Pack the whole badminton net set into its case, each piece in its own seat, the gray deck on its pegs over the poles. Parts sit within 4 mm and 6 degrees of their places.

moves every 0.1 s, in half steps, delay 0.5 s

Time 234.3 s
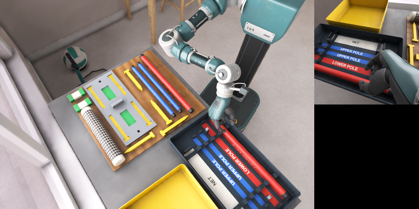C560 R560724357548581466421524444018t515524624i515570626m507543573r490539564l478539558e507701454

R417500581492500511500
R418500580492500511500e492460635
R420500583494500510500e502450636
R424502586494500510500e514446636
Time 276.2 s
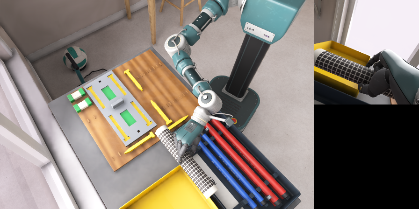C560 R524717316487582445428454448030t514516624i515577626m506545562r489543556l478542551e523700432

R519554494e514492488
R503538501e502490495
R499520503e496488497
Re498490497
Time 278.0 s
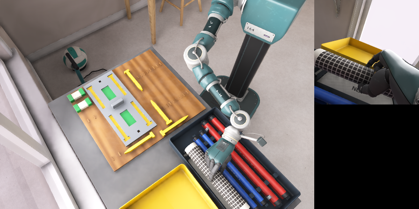C560 R548732306487583445428454448030t514516624i515577626m506545562r489543556l478542551e536698421

R501518502
R501516502
R501510502
R503504501
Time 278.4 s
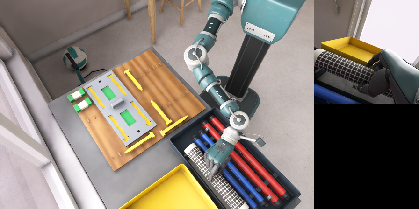C560 R548735306487582445428454449030t514516624i515577626m506545562r489543556l478542551e537701422

hold
hold
hold
R501498502t501509499i501491499
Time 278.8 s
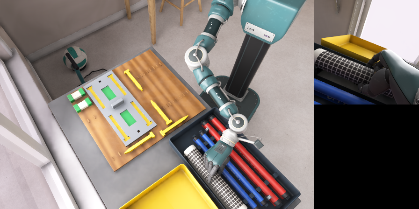C560 R548739306487582445428454449030t515516624i515577626m506545562r489543556l478542551e538702422

Rt500501500i500499500
Rt500499500i500501500
R503496501t500499500i500502500
R503482501t500498500i500502500
R500464504t500497500i500502500e490478494
R491446512501500502500t500496500i500504500m500499504r500500503l501498502
R476438523503498501500m500499506r500499504l500499503
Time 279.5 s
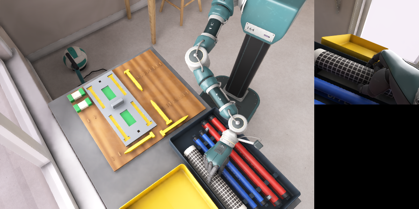C560 R548739306487582444428453449032t514515624i515578626m506545562r489543556l478542551e538702422

R451446543508494502500i500502500m500500507r500498507l501498505
R427462561514486504500m500500506l500499503e411472558
R415478573522478506500t501500500m500500505r500500503e403464572
R413488574527472508500m500500504r500500502l500500502e410460577
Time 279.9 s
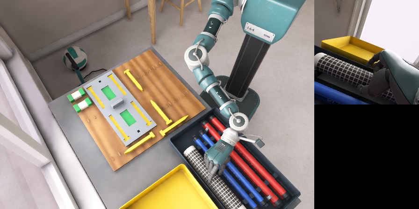C560 R547733307486582444428453448036t514512624i515581626m506544563r490542557l478542551e536699422

R417492573529468511500r500500502e422458578
R416494572529466516500m500500501e433458576
R416496572529466518500r500500502l501500502e442454576
R416498572527466519500e450456576
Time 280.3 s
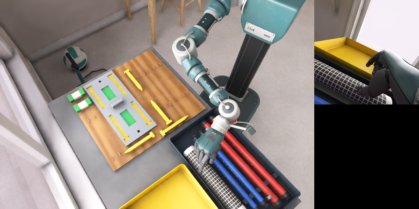C560 R534725318489587451434457438038t515510624i515583626m506544572r490541563l478540556e519693432

R417498573523466521500e457452574
R420500574523464524500l500499501
R419498572522464527500
R419498572520462528500
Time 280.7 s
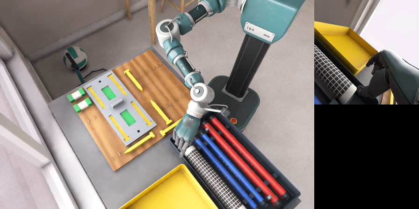C560 R516724333489594467455466417038t515510624i515583626m506544574r490541565l478540558e505684448

R418500575517462531500l501500500
R419500577514460533500
R421500576511460533500e486480570
R419500577510460534500
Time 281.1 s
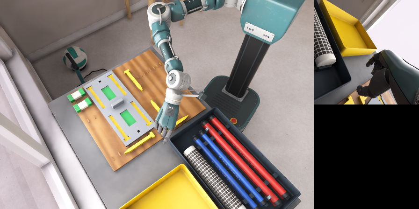C560 R499724349481596478482475405038t515510624i515583626m506544574r490541566l478539560e497675464

R419502577508460535500
R419506577506458536500
R419510577501458534500
R420514579500460532500
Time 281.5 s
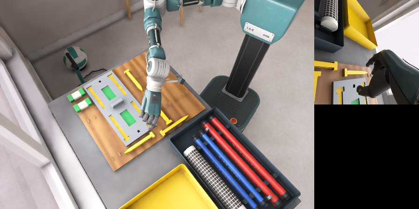C560 R481724364466592480514484402038t515510624i515583626m506544574r490541566l479539560e493671479

R424522574498468526500
R434526562499476519500
R455534543499486510500
R475534525498494505500
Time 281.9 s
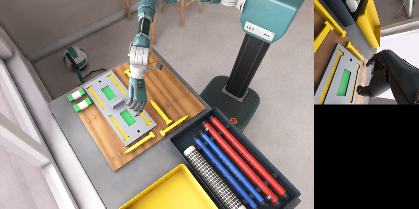C560 R463725380452583471544494410038t515510624i515583626m506544574r490541566l479539560e492672493

R493526508
R499510503501500502500
R504502500
hold
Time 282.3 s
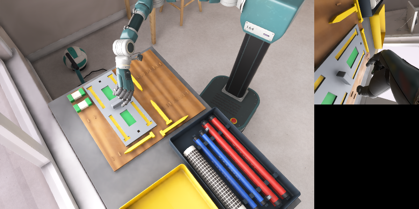C560 R449730392447575461559499419038t515510624i515583626m506544574r490541566l479539560e494679501

hold
hold
hold
R506498499
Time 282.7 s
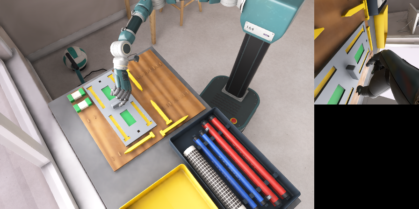C560 R448734394447575461560500420038t515510624i515583626m506544574r490541566l479539560e494681502

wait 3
R503512501t500505500i500495500e498504492
R501524502t500511500i500489500e499506494
R503530501t500512500i500489500
R502524499t500510500i500494500
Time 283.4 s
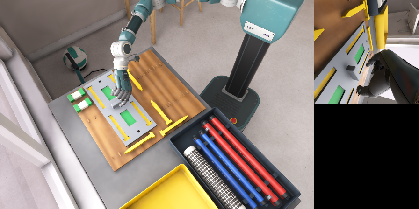C560 R448734393447575461560500420038t515510624i515583626m506544574r490541566l479539560e494681501

R503520501t500502500i500495500
R503514501t500503500
Ri501494499r500500499
Rt500509498i501490497m500500498r500500498l500500498
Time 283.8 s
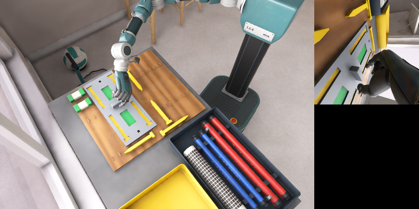C560 R448738394447575461560500420024t515520624i515574626m506544574r490541566l479539560e494681501

Rt500501500i500498500m500500501r500499500l500501500
R503498501i499503501m500500501r500500501l500500501
Rt500499501i499502501r500500501l500500501
Rt500504500i500496500
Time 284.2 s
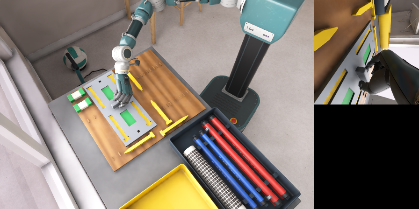C560 R448742393447575461560500420017t515524624i515568626m506544574r490541566l479539560e494683500

Rt500505500
R503498501t500505500i501495500
Rt500504500i501495500
Rt499504500i500495500
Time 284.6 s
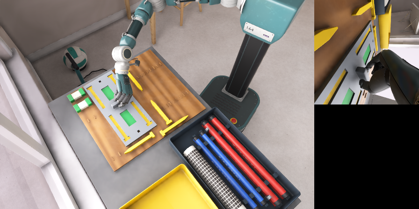C560 R448742393447575461560500420014t515526624i515567625m506544574r490540566l478539560e494683500

Rt500501500i500499500
Rt501515495i502485494m500500498r500500498l501500499
Rt504530487i506471486m500500497r500500497l501500497
Rt505539479i508463478m500500497r500500497
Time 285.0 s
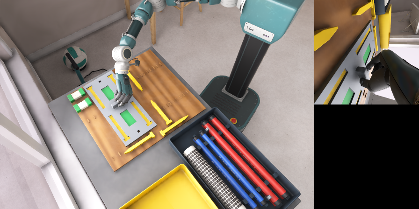C560 R448742394447575461560500420006t515532624i516561626m506544574r490540566l478539560e494683500

R503494501m500500497r500500497l501500497
R504480500t505538480i508463478m500500497r500500497
R508460498m500500497r500500497l501500498
R517436493m500500497r500500497l500500498
R527418487
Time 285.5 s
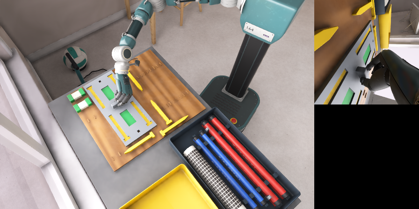C560 R448742394447575461560500420002t515534624i516559625m506544572r490540564l479539558e494683500

R552414474i508462477m500500497r500501497l500500498e496462497
R573422462e497458495
R591442450m500500497r500501498l500501498e496466480
R598460446e495476471
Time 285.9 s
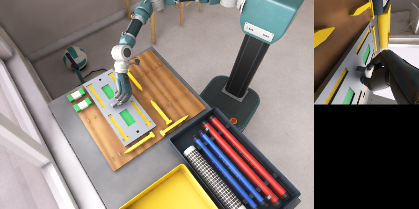C560 R448737393447575461560500420002t516535624i516559625m507544569r490540561l479539555e494680501

R603476443e497478461
R604484444m500501498r500501499l500501499
R606492443
R606496443
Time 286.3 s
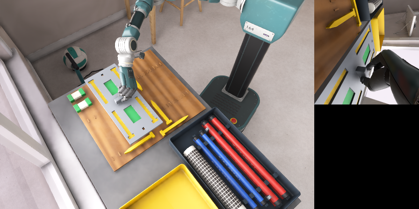C560 R459722387447575461559500420002t516535624i516559625m507544565r490541558l479539553e493672500

R605496442r499502499l500501500
R606498443e504500434
R606498443e509502422
R606498443500502500500e513506420
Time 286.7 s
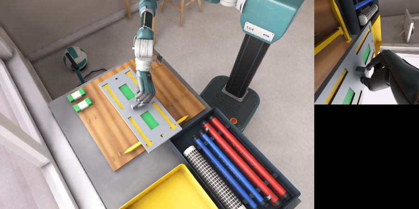C560 R479717375447575461560500420002t516535624i516559625m507545563r490541556l478541551e492669492

R605496442e516512418
R606498443e524510411
R606498443e528506414
R604498444e535506410
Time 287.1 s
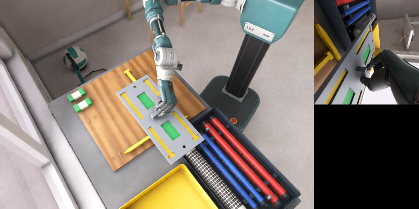C560 R500717364447575461560500420002t516535624i516559625m507545562r490543556l478542551e493669478

R603496443e540506411
R603498443e548506409
R606500443
R606502443
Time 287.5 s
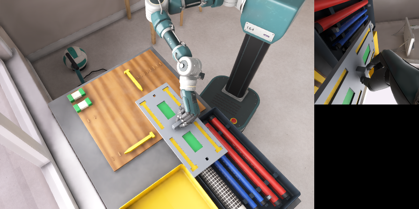C560 R521717352446575462559501419002t515535624i516559625m507545562r490543556l478542551e498671460

R604504444
R602510445
R595518449498502501500e572514432
R583528456e567516444
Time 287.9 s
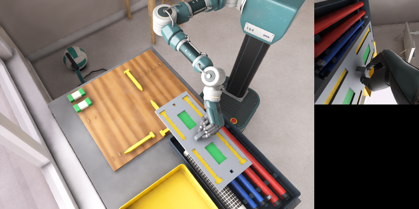C560 R542717340446575462559501419002t516535624i516559625m507545562r490543556l478542551e508672442

R555536472
R527540487
R508528498
R501512502
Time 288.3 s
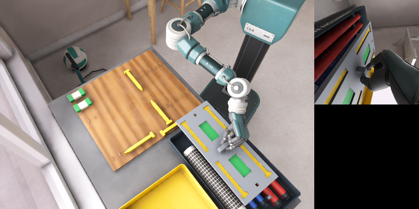C560 R562719328446575462559501419002t515535624i516559625m507545562r490543556l478542551e522675426

hold
hold
hold
hold
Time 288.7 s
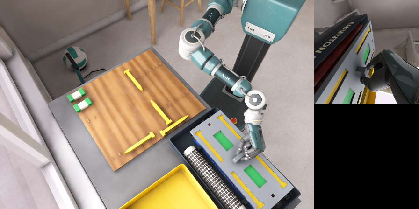C560 R572727322445575462558501418002t516535624i516559625m507545562r490543556l478542551e529679421

hold
hold
R501498502
hold
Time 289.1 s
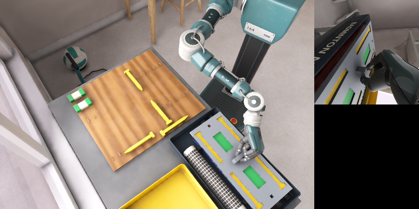C560 R572728323446575462558501419002t516535624i516559625m507545562r490543556l478542551e529679421

hold
R499506503499498498500
R499516503498498497500
R499522503
R501520502497500499500
R504516503
R504512503
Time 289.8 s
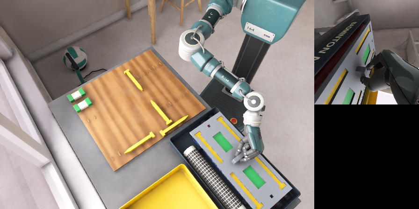C560 R572728323446575461558500419002t516535624i516559625m507545562r490543556l478542551e529680421

hold
hold
hold
R501500502t503529487i506470485
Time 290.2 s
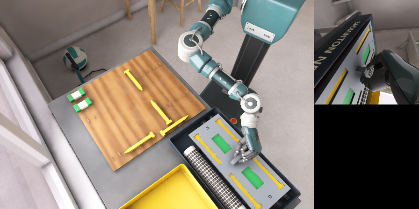C560 R571733323447575460559498419002t516535624i516559625m507545562r490543556l478542551e528683422

Rt501511497i502489497
Rt500499500i500501500
R501496502t500499500i500501500
R501482502t500499499i500501499
R498464505t500498499i500501499
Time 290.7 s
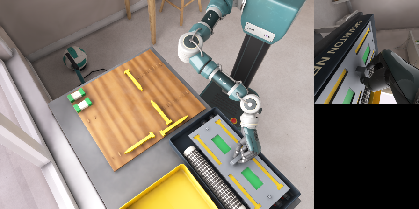C560 R572734323447575460559498419002t515535624i516559625m507545562r490543556l478542551e528684422

R482456521502502499500t500494500i500505500m500500502r500499501l500499501e476466514
R459458541503506496500i499506500r500499502l500500503
R434470562506512490500i499503500m500498507r500498506l500499504
R421484576509520483500t500499500m500498508r500499504l501498506
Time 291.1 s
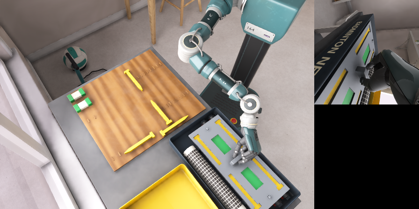C560 R571733323447575460559498419006t515533624i516562626m507545562r490543556l478542551e528683422

R415492582515530478500m500498505r500499507e435490568
R415494582517536472500m500499503r500499505l501500502
R416494579515538469500m499500502l501500502
R413498578513540465500
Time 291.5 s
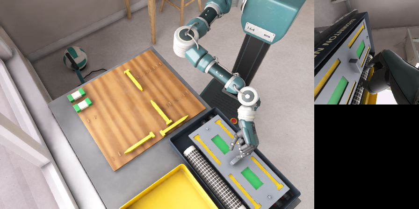C560 R564725330448577463555498417014t515527624i515567625m507544565r490542559l478541554e520678428

R411498579511540466500m500501502e452506586
R412498581508540466500e456502591
R413498583506540465500m500501502e460504600
R413498583503540464500e464508609
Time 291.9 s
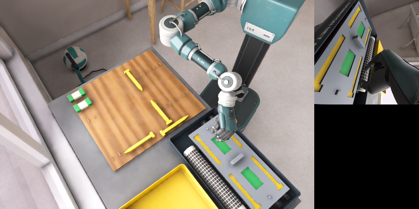C560 R546724347457589483535498406012t515527624i515567625m507542572r490540565l478540558e507677443

R411498584501540465500e473508611
R413500583499540466500e480504612
R411500584495540466500
R412500585492538465500
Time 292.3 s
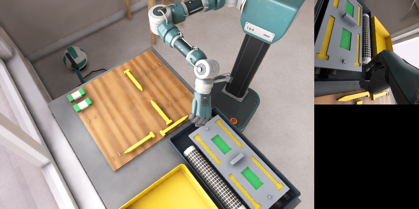C560 R529724365478598497506499400013t515527624i515567625m507543573r490540566l479540559e497678462

R413498587490538466500
R413500587489540467500
R413502587485540469500
R413502587483540470500
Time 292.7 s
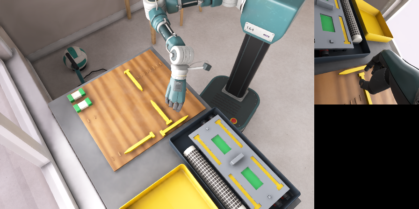C560 R511724382503600499477499403013t515527624i515567625m506543574r490540566l479540559e493679486

R414504589482540471500
R416508588480540472500
R418516587476538474500
R421524585478534478500
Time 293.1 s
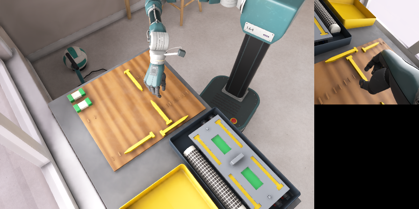C560 R494724399524596487451500413013t515527624i515567625m506543574r490540566l479540559e495680510

R428540577482528485500
R441552563488520491500
R463556541493510495500
R484548520496504497500
